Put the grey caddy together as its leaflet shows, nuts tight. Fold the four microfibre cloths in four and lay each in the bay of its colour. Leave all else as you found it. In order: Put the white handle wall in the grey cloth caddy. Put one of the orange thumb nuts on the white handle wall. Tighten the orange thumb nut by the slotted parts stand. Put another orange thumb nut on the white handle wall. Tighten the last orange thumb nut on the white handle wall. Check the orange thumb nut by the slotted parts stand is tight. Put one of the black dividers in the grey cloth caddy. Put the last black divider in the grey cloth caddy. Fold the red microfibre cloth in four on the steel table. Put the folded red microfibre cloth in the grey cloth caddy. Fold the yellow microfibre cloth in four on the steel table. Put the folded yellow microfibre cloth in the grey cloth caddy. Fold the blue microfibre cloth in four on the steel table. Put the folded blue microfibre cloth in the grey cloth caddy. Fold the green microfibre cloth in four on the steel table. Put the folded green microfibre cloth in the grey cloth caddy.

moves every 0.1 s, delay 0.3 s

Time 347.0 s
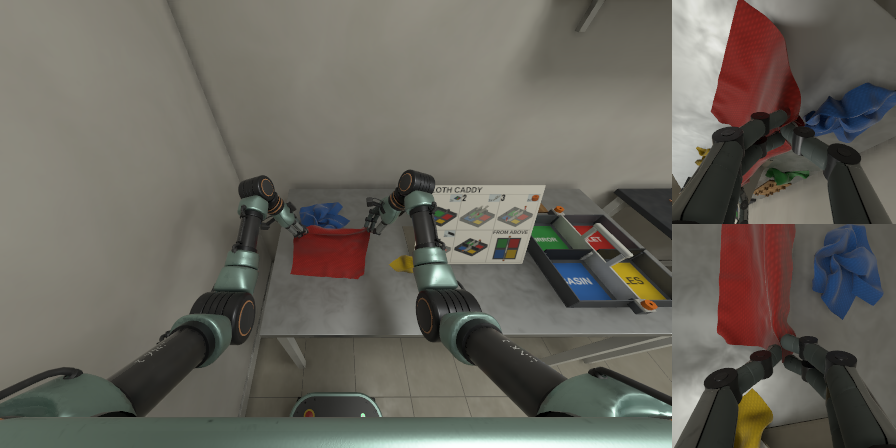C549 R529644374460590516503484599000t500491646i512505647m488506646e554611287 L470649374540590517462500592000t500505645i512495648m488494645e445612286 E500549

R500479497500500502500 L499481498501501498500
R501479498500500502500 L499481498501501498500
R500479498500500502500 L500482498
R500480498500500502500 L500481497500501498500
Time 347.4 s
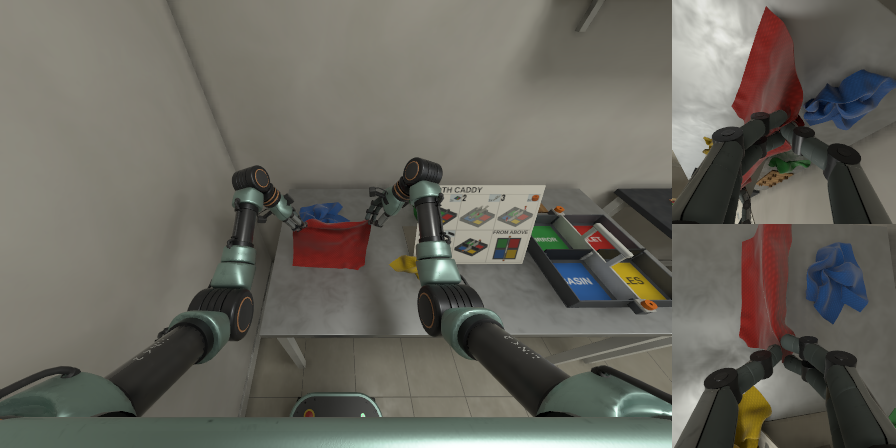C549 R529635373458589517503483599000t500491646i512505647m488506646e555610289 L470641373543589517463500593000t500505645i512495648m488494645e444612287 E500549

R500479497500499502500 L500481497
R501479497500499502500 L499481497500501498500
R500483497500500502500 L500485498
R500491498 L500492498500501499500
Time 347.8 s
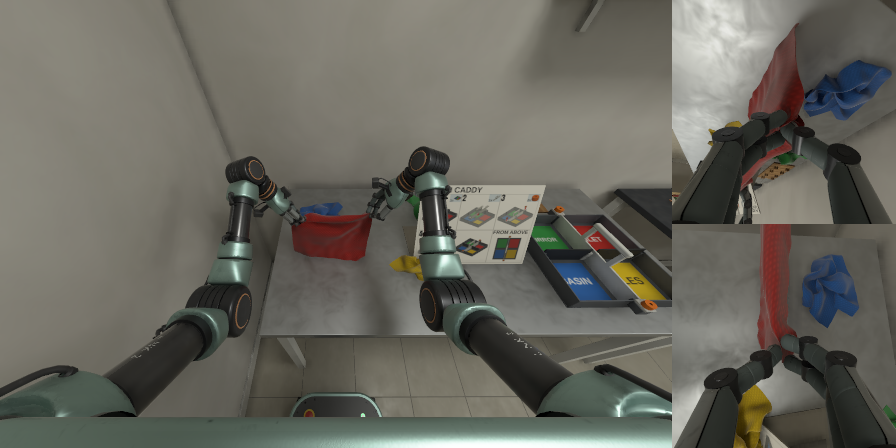C549 R529627373455588516504483599000t500491646i512505647m488506646e556608290 L470634372545588517464501593000t500505645i512495648m488494645e442610288 E500549

hold
L500499499
hold
hold
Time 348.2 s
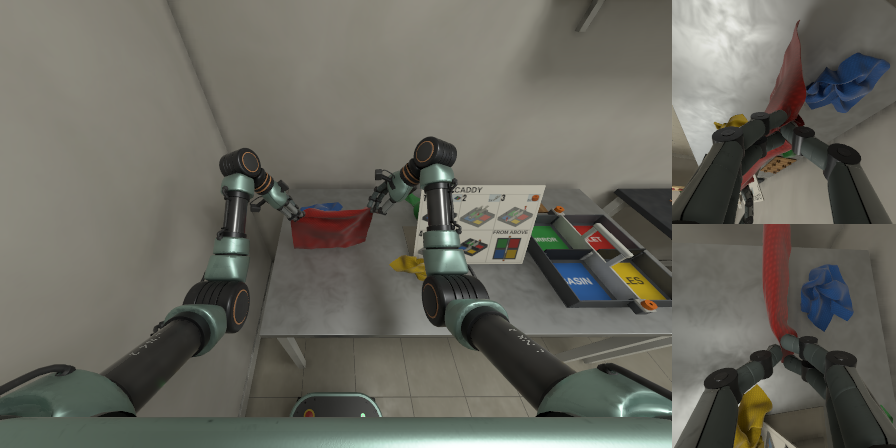C549 R529622372453587516504483599000t500491646i512505647m488506646e557607292 L470629372547587516465501594000t500505645i512495648m488494645e442609289 E500549

hold
R500499498 L500499498
hold
hold
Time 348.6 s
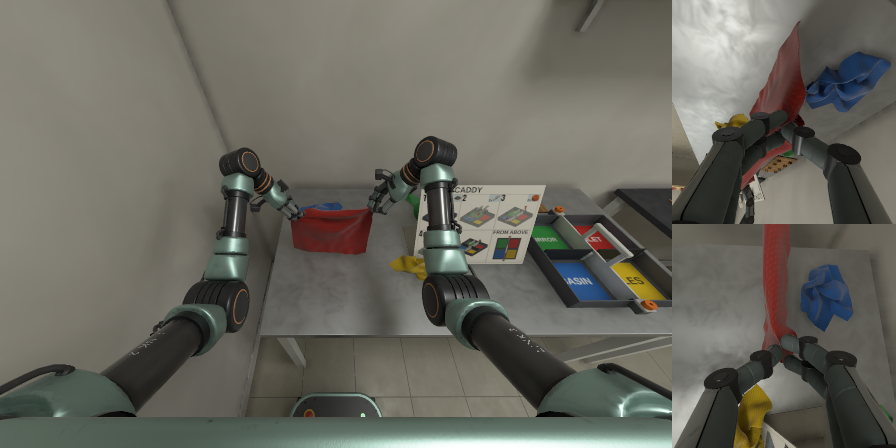C549 R529622372453587516504483599000t500491646i512505647m488506646e557607291 L470629372547587516465501594000t500505645i512495648m488494645e442609289 E500549

hold
hold
hold
hold
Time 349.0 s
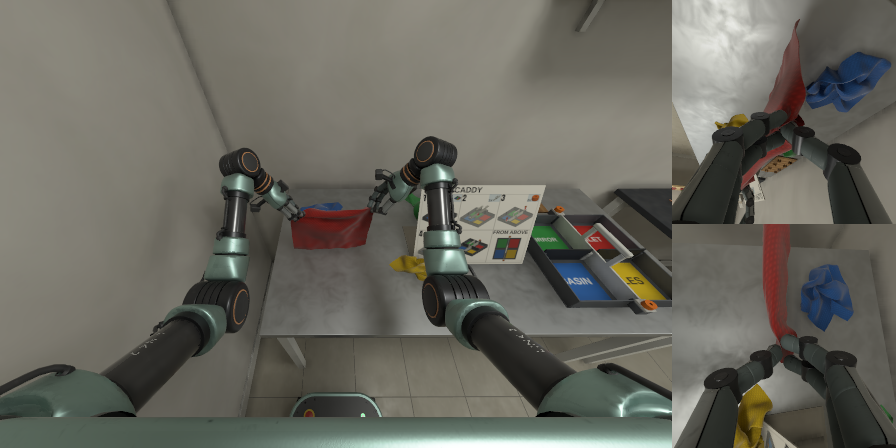C549 R529622372453587516504483599000t500491646i512505647m488506646e557607291 L470629372547587516465501594000t500505645i512495648m488494645e442609289 E500549

hold
L500498498501500500500
hold
L500499499
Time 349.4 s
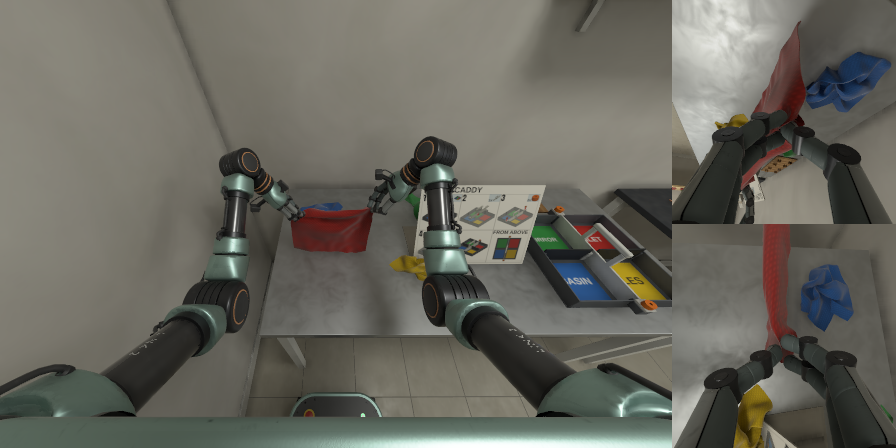C549 R529622372453587516504483599000t500491646i512505647m488506646e557607291 L470629372547587516465501594000t500505645i512495648m488494645e442609289 E500549

hold
hold
hold
hold
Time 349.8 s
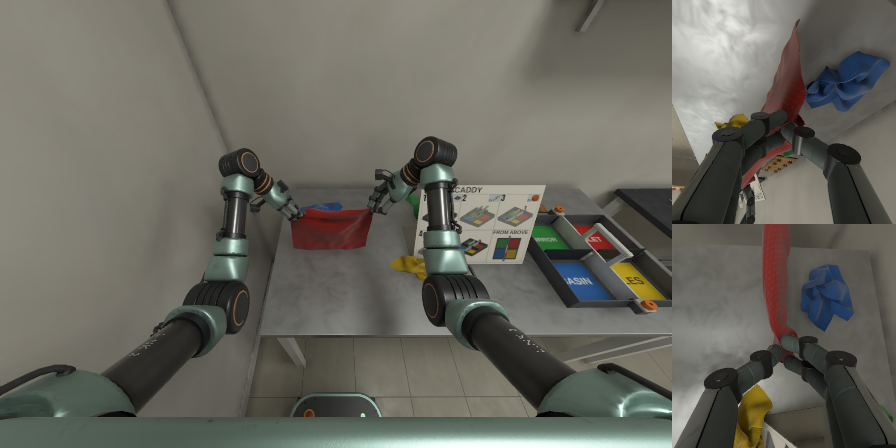C549 R529622372453587516504483599000t500491646i512505647m488506646e557607291 L470629372547587517465501594000t500505645i512495648m488494645e442610289 E500549

hold
R500504497 L500504497
R500510496 L500510496
R500514496 L500514496
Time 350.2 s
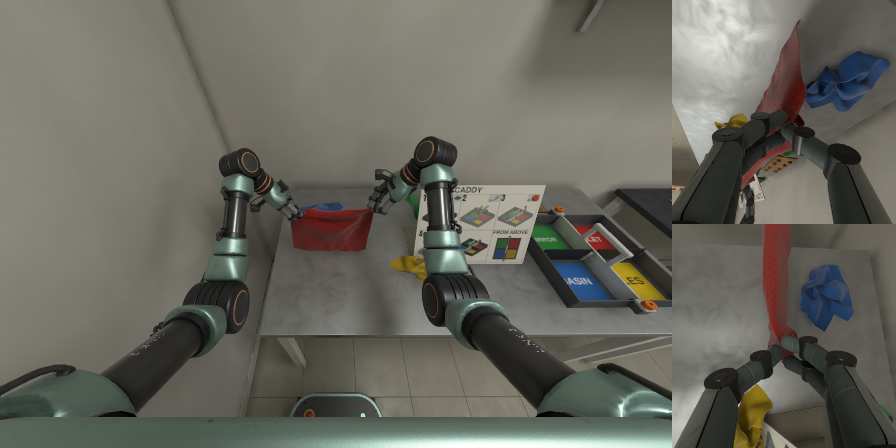C549 R529622372453587516504483599000t500491646i512505647m488506646e557607291 L470629372547587517465501594000t500505645i512495648m488494645e442610289 E500549

R501514495 L500514495501500501500
R501516489499500500500 L500517489500500501500
R501517482498499500500 L500517483498500500500
R500518478497499500500 L500519479497501500500
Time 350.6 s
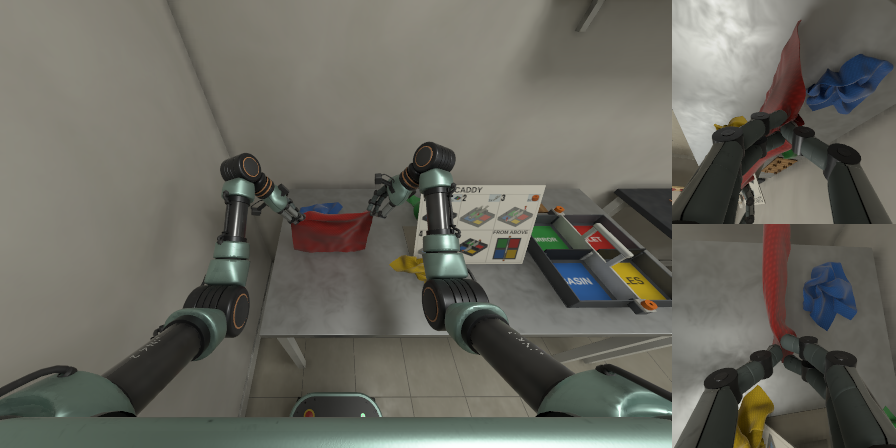C549 R529626371453587516504483599000t500491646i512505647m488506646e557610289 L470633371547587517465501594000t500505645i512495648m488494645e442612286 E500549

R500519477497499500500 L500519479497501500500
R500520478497499500500 L500519479497501500500
R500520478497499500500 L500519479497501500500
R500519478497499500500 L500519479497501500500
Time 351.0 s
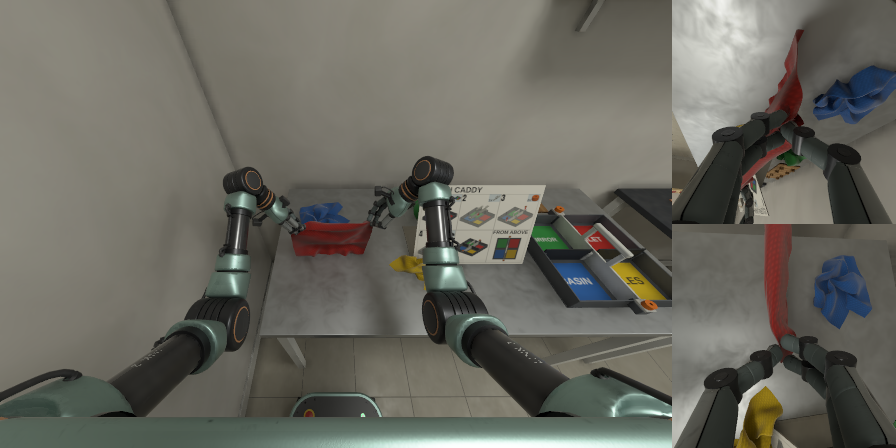C549 R529634365453587513503487599000t500491646i512505647m488506646e557615283 L469641365546587515466502594000t500505645i512495648m488494645e442617280 E500549

R500518478497499500500 L500518480497501500500
R500517478497499500500 L500517480497500500500
R500516477497500500500 L500515479498500500500
R500516476497500500500 L501515479498501500500
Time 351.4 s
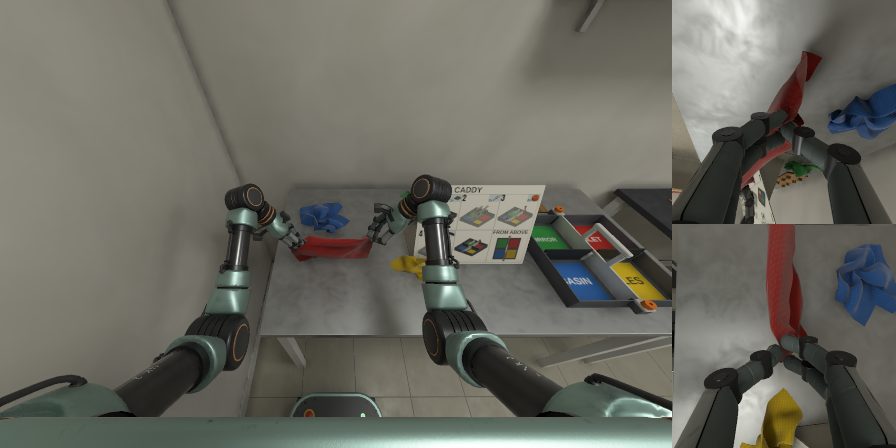C549 R529641357453588510502490599000t500491646i512505647m488506646e557619277 L470648357546588511467506594000t500505645i512495648m488494645e442621275 E500549

R500515476498499500500 L501514479498501500500
R500516476498499500500 L500515479497501500500
R500515477498499500500 L500515479497501500500
R500515477497499500500 L500515479497501500500
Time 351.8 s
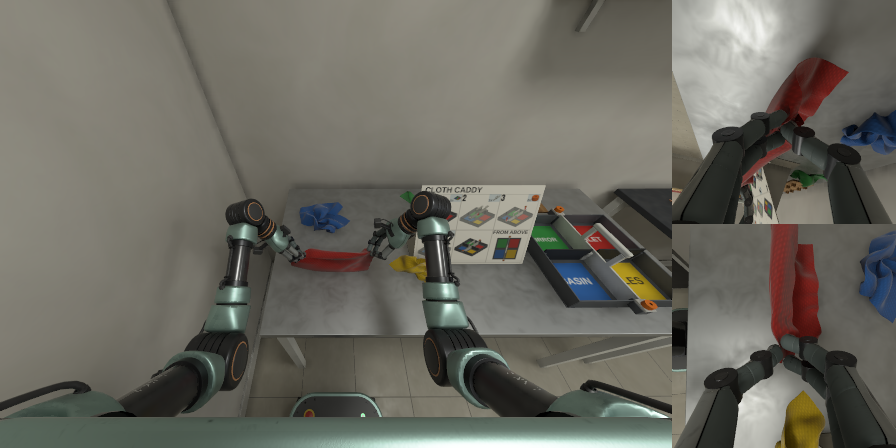C549 R529649347453588505501494600000t500491646i512505647m488506646e557625267 L470656349547588507468510594000t500505645i512495648m488494645e443625266 E500549

R500516477497499500500 L500514478
R501516477 L500514479498500500500
R501514478498500500500 L500514480498500500500
R500508486 L500508487498500500500
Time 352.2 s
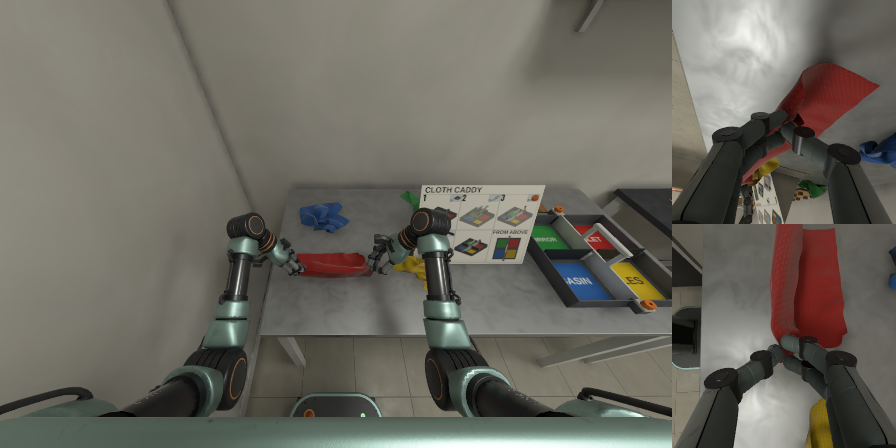C549 R529656338453588502500498600000t500491646i512505647m488506646e557628259 L470662340547588503469513594000t500505645i512495648m488494645e443628259 E500549

R500503494
hold
hold
hold
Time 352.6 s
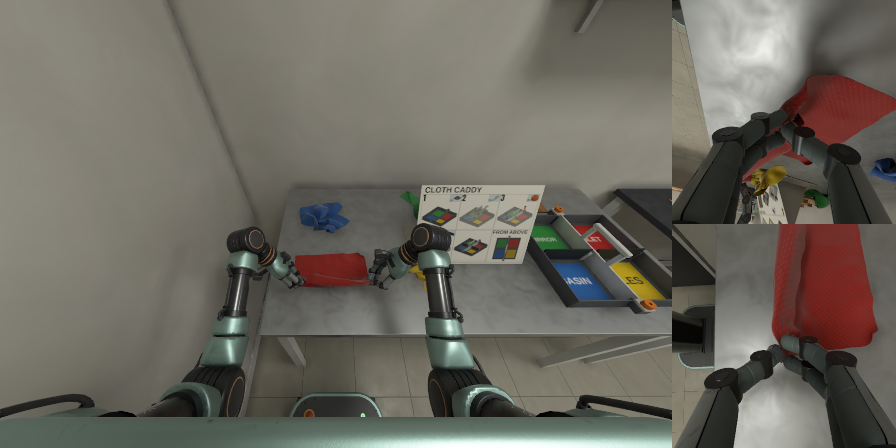C549 R530661331453588500500500600000t500491646i512505647m488506646e557630254 L470667334547588501469515594000t500505645i512495648m488494645e443630255 E500549

hold
R499498510502500499500 L500498506502498501500
R498498522505501498500 L501497513503496501500
R498498529506501497500 L501497518503495502500
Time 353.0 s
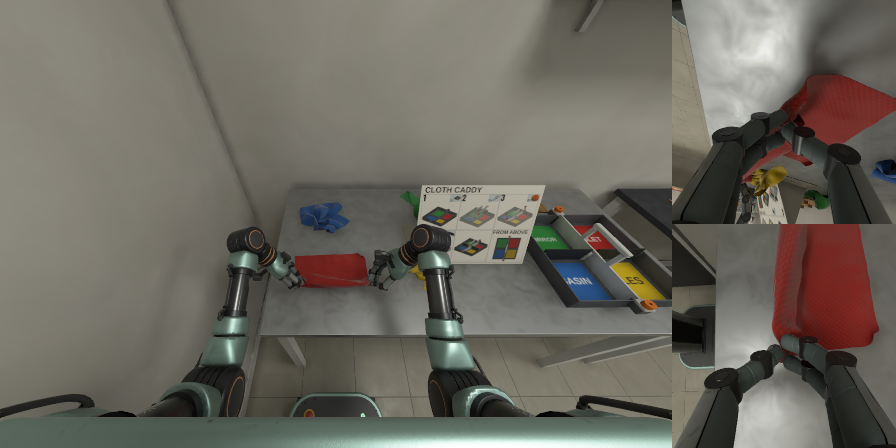C549 R530661331453588500500500600000t500491646i512505647m488506646e557630254 L470667334547588501469516594000t500505645i512495648m488494645e443630255 E500549

R498499528506501497500 L501498519503495502500
R498503528505501496500 L501499519503494503500
R498507529505502496500 L501502519503494504500
R498509530505502495500 L501504520502494505500
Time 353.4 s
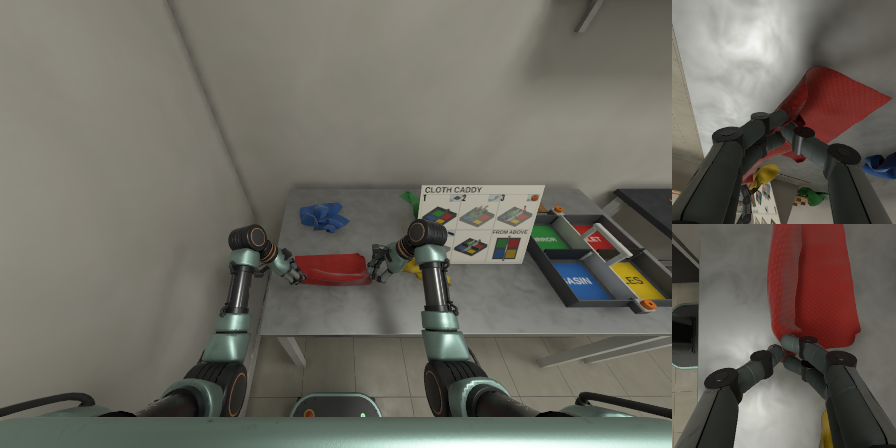C549 R529661340456589505500494600000t500491646i512505647m488506646e555628260 L470666340545589506464512592000t500505645i512495648m488494645e444629258 E500549

R499511530504501495500 L501506519502495504500
R499514527504501496500 L501507518502494503500
R498518523505501497500 L501509516503494502500
R498520521506501497500 L501510515504494502500
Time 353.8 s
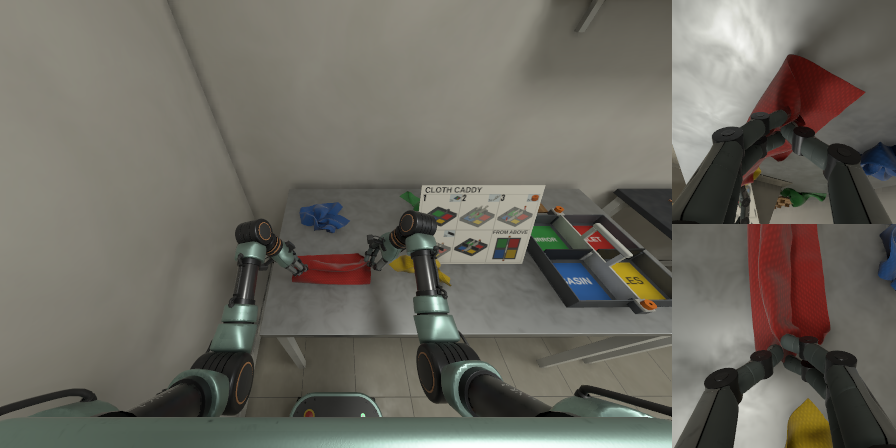C549 R528664352461591512502488599000t500491646i512505647m488506646e552624268 L470668348539591512456507589000t500505645i512495648m488494645e447627263 E500549

R498519519506501498500 L501511513503495502500
R499515511504501498500 L500511506502496500500
R500512502502501498500 L500511498500497498500
R500510496 L499512493500497497500
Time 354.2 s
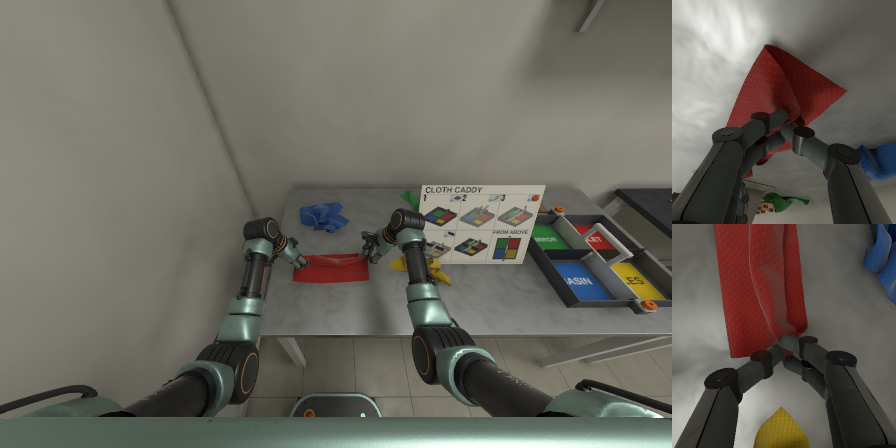C549 R528672363465592518502482598000t500491646i512505647m488506646e551622273 L470672355535592519449502586000t500505645i512495648m488494646e449626265 E500549

R500510495500501498500 L499511492500498497500
R500509495 L500511492499498497500
R500509496500500498500 L500510493499498497500
R501506497 L500507495
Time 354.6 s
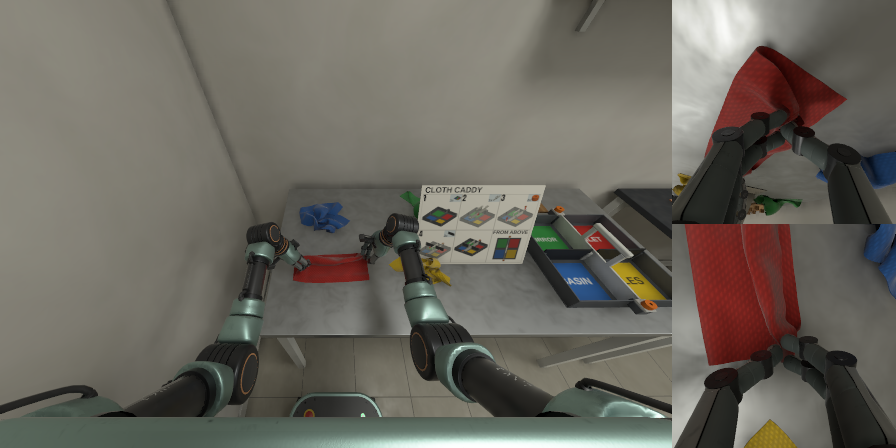C549 R528678364468592520503479598000t500491646i512505647m488506646e550622272 L470677355536591521445503583000t500505645i512495648m488494646e447627263 E500549

hold
L500499499
hold
R500499499i500482491 Lt500480488i500519490m500514493
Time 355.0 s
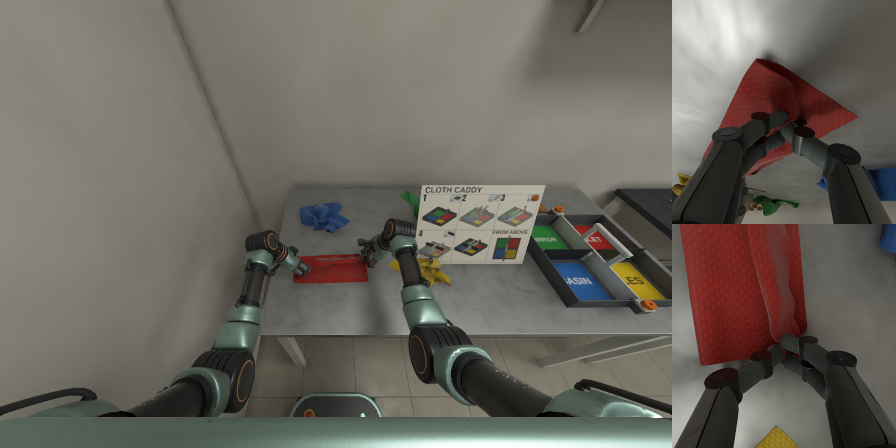C549 R528681363470593520502480598000t500491646i512505647m488506646e550622272 L471681353539590521443505582000t500505645i512495648m488494646e446627261 E500549

Rt500515491i500489494m500491495 Lt500489493i500510494m500507496
Rt500500497i500504498m500504499 Lt500507499i500493498m500492500
Rt500489499i500514499m500513500 Lt500519500i500481499m500482501
Rt500487500i500515500m500514501 Lt500521501i500480500m500481502
Ri500513501m500512501 Lm500486501
Rt500495501i500506501m500505501 Lt500507500i500493500m500494500
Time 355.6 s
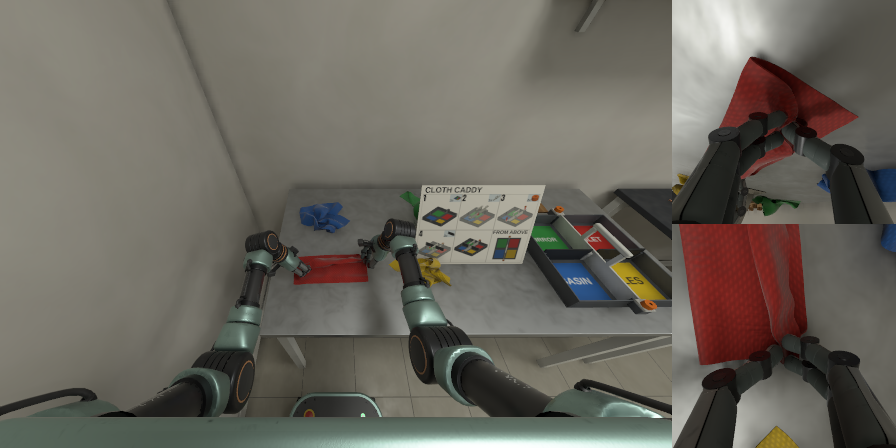C549 R528681363470593520502480598000t500490645i512507646m488508645e550622272 L471681353539590521444505582000t500508644i512493646m488491645e446627261 E500549

Rt500499500i500501500 Lt500501500
hold
hold
R502488498t500495500i500505500m500505500 L497487498t500505500i500495500m500495500
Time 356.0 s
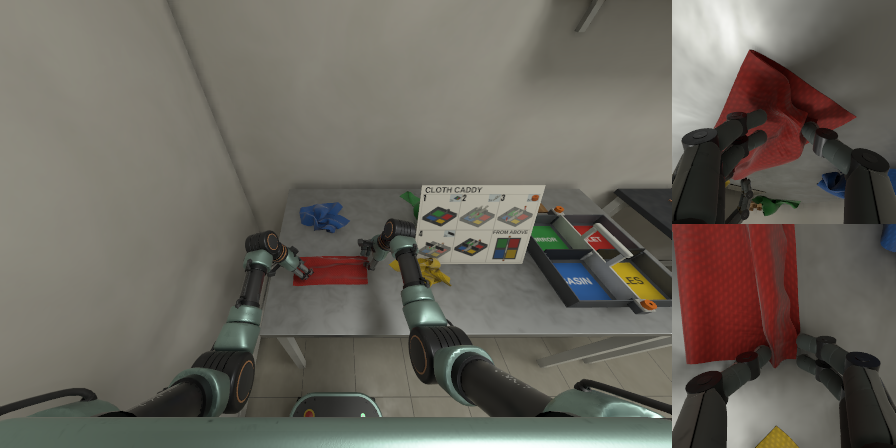C549 R528681363470593520502480598025t500479646i512521647m488521647e550622272 L470681353539590521443505582035t500527645i512475647m488475646e446627261 E500549

R505478497t500490500i500510500m500510500 L494475497500499500500t500505500
R508473496500497499500m500509500 L491472497498496500500
R508476495500493497500 L491477496496492500500
R508481496500489496500 L490483497494488501500
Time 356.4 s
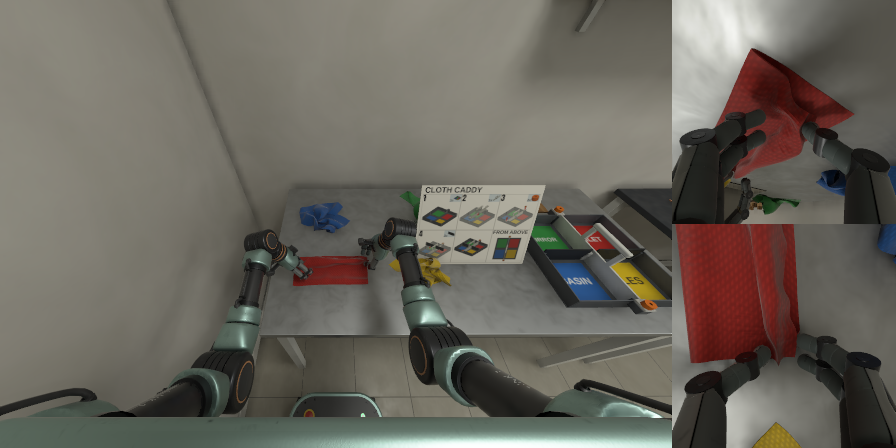C549 R529677363470593520502479598032t500475645i512524647m488524647e550623271 L469676353539590521443505582041t500530645i512472647m488472646e446628261 E500549

R508486496500487495500 L490487497493485501500
R508489496500486494500 L489488498493485501500
R507489496501486494500 L489489498493485501500
R507488496500487495500 L489489497493485501500
